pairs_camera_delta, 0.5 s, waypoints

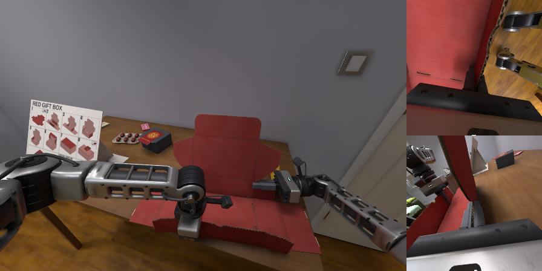R 184 172 534, -99 3 17, 15 -36 92, 2. L -26 280 443, 0 84 54, -15 53 -83, 3. Base. Head -2 32. Camera 494, 0 -85 -53

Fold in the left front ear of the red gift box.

R: position x=+0 y=+0 z=+0 rotation rx=+0.0 ry=-0.2 rz=+0.3 grip=-2 | L: position x=-12 y=-1 z=+1 rotation rx=-0.1 ry=+0.0 rz=-0.1 grip=+32 | base forward=+0 left=+0 turn_left=+0.0
